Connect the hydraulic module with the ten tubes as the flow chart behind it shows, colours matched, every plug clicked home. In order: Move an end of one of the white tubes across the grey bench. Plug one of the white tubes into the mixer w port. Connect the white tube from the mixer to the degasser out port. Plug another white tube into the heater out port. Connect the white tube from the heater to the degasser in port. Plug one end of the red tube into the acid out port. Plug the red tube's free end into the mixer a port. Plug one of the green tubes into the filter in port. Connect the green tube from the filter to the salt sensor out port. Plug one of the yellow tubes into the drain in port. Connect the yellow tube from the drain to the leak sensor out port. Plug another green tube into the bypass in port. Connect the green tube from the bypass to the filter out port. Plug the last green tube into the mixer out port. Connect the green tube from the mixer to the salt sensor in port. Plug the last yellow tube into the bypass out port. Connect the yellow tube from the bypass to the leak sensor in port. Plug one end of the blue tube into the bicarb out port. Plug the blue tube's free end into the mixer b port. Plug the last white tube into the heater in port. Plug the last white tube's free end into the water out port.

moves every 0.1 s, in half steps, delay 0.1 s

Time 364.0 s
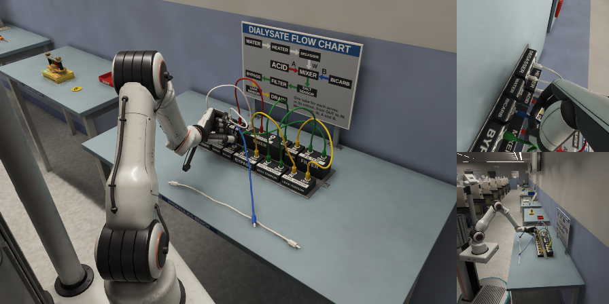C535 R499684548588537531467499594000t526556655i527575657m509563589r485561579l469560572e451574434

R500506498
R500514496
R500518496
R500520496
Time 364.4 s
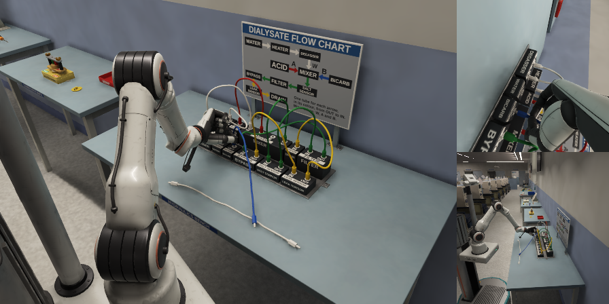C535 R499684548588537531467498594000t526556655i527575657m509563589r485561579l469560572e451575435

R500520496
R500524496
R502528496
R502532494
